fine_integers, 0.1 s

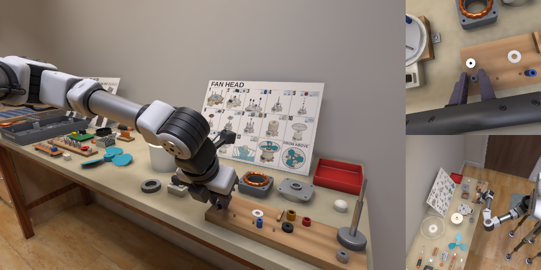R 687 -116 840, 50 0 -86, 0 -100 0, 20. Base. Camera 314 -320 1140, 79 52 -32, 54 -84 -3
68664,-11581,84040,30286,21,8186,2007,0,0,0

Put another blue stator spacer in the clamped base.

68649,-11593,84034,30278,9,8176,0,13,-11,0
